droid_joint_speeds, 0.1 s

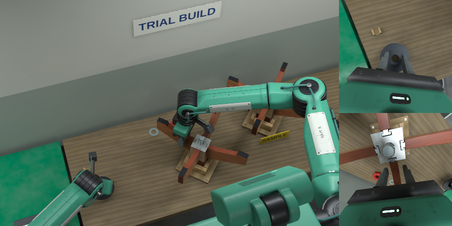R joints 90 21 -104 88 -90 75 -157, 612 -44 924, 1 2 -100, -70 71 1, 42. L joints 54 63 -77 115 -126 56 28, 558 278 860, 40 -21 -89, -49 -87 -1, 37. Torso joints 672. Base. Camera -244 327 2368, 55 -20 -81, -32 -95 2

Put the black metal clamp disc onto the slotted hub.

[0.22, 0.10, 0.19, 0.00, 0.35, 0.25, 0.27, 0.62, 0.20, -0.31, 0.08, 0.27, -0.01, 0.49, 0.28, 0.75, 0.003, 0.000, 0.000, 0.00]
